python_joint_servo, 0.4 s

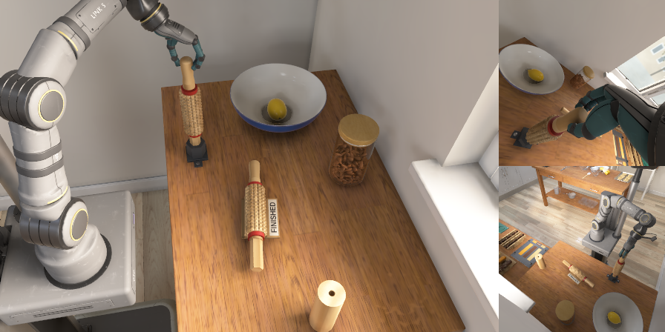R joints -69 10 -12 75 -33 86 76, 361 309 319, -1 0 -100, 94 -33 -1, 26, tips 13 20 105, 20 59 105, 5 59 105. Torso joints 573. Base. Camera 352 -532 924, 12 64 -76, 98 -18 1
arm.servo_j([-1.201, 0.177, -0.206, 1.306, -0.583, 1.507, 1.327])
arm.gripper.move(0.026)
arm.move_thumb(0.013, 0.020, 0.105)
arm.move_index(0.020, 0.059, 0.105)
arm.move_middle(0.005, 0.059, 0.105)
torso.move(0.573)
base.move(0.000, 0.000, 0.000)

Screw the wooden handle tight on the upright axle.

arm.servo_j([-1.091, -0.076, -0.277, 1.593, -0.110, 0.985, 0.152])
arm.gripper.move(0.038)
arm.move_thumb(0.013, 0.014, 0.105)
arm.move_index(0.020, 0.065, 0.105)
arm.move_middle(0.006, 0.065, 0.105)
